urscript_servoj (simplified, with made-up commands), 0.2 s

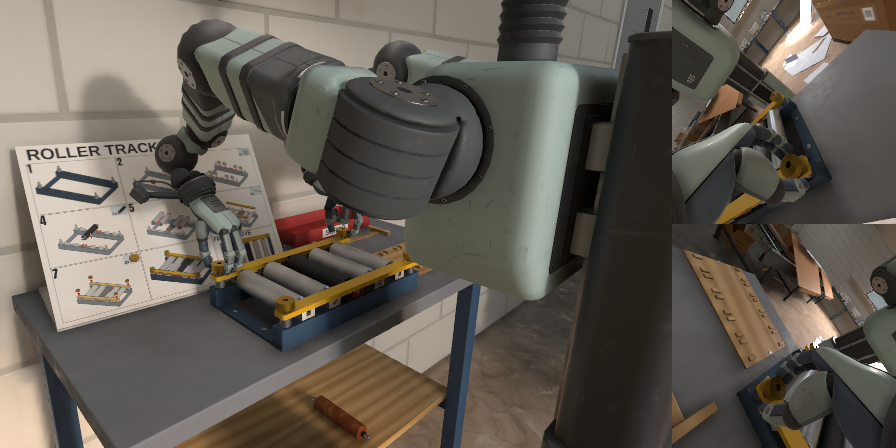R joints 112 -10 -11 62 -63 -83 -133, 476 -154 76, 0 0 -100, -97 -26 0, 37, tips 13 15 104, 19 64 105, 5 64 105, -8 34 55. L joints 110 0 28 61 61 -82 155, 477 145 75, -1 0 -100, 97 25 -1, 36, tips 13 -15 104, 20 -64 105, 5 -64 105, -8 -34 55. Torso joints 712. Base. Camera -173 524 375, 67 -68 -29, -71 -71 2
right: servoj([1.9487, -0.1803, -0.1991, 1.0759, -1.0983, -1.4564, -2.3294])
right: rq_move(139)
right: set_thumb([0.013, 0.015, 0.104])
right: set_index([0.019, 0.064, 0.105])
right: set_middle([0.005, 0.064, 0.105])
right: set_ring([-0.008, 0.034, 0.055])
left: servoj([1.9234, 0.0002, 0.4930, 1.0589, 1.0575, -1.4260, 2.7049])
left: rq_move(141)
left: set_thumb([0.013, -0.015, 0.104])
left: set_index([0.020, -0.064, 0.105])
left: set_middle([0.005, -0.064, 0.105])
left: set_ring([-0.008, -0.034, 0.055])
set_torso([0.712])
set_base([0.000, 0.000, 0.0000])

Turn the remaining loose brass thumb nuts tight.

right: servoj([1.9489, -0.1824, -0.2007, 1.0772, -1.0967, -1.4554, -2.3273])
right: set_thumb([0.013, 0.014, 0.104])
left: servoj([1.9230, -0.0040, 0.4883, 1.0555, 1.0536, -1.4315, 2.7044])
left: set_thumb([0.012, -0.015, 0.104])
set_base([0.000, 0.000, -0.0001])
